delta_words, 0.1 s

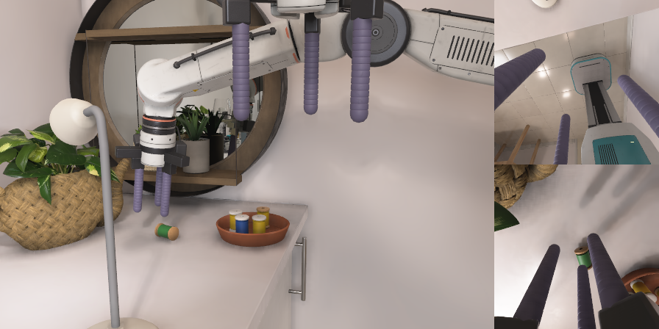R -191 244 872, -12 99 9, 12 -8 99, 48. L 58 26 468, 0 100 0, 26 0 97, 116. Camera 307, 0 18 98, 100 1 0

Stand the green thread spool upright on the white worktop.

R right 2 down 20 away 1 L right 0
